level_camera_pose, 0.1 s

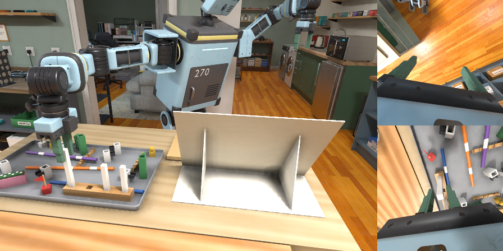R -342 344 582, 0 100 0, 14 0 99, 30. L 600 109 1325, 0 100 0, 79 0 62, 110. Base. Camera 1339, 0 40 92, 100 -1 0
R414586396500600500514500599030 L650527581500600500579500562110 B500500500

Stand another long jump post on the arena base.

R415589396500600500514500599030
